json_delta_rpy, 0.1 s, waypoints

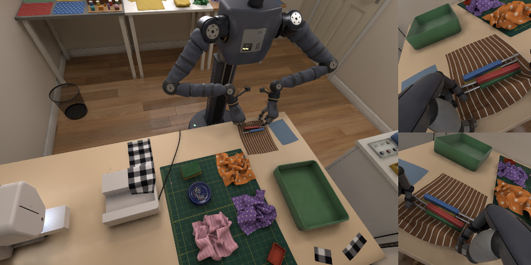R 346 -61 782, -1 31 -95, 100 2 0, 0, tips 15 37 125, 17 50 125, 7 45 63, -10 43 56, -22 42 51. L 351 84 765, -3 -31 -95, -100 3 2, 20, tips 15 -23 124, 15 -71 125, 7 -44 74, -10 -40 66, -21 -39 59. Base. Camera 954 -574 1677, -54 23 -81, 28 96 8

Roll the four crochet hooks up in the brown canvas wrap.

{"right": {"position": {"x": -0.1, "y": -0.8, "z": -0.5}, "rotation": {"roll": -0.1, "pitch": 0.0, "yaw": 0.4}, "thumb": {"thumb_x": 1.5, "thumb_y": 16.6, "thumb_z": -5.9}, "index": {"index_x": 3.0, "index_y": -14.6, "index_z": -5.9}, "middle": {"middle_x": 0.0, "middle_y": -0.3, "middle_z": 0.4}, "ring": {"ring_x": -0.1, "ring_y": 0.1, "ring_z": -0.2}, "little": {"little_x": 0.3, "little_y": 0.0, "little_z": -0.1}}, "left": {"position": {"x": -1.3, "y": -0.6, "z": -3.4}, "rotation": {"roll": 0.1, "pitch": -0.1, "yaw": -0.1}, "grip": 0.14, "thumb": {"thumb_x": 1.0, "thumb_y": -5.0, "thumb_z": 0.0}, "index": {"index_x": 0.0, "index_y": 3.1, "index_z": 0.9}, "middle": {"middle_x": 0.0, "middle_y": 0.0, "middle_z": 0.1}, "ring": {"ring_x": 0.0, "ring_y": 0.1, "ring_z": 0.0}, "little": {"little_x": 0.2, "little_y": 0.0, "little_z": 0.1}}}
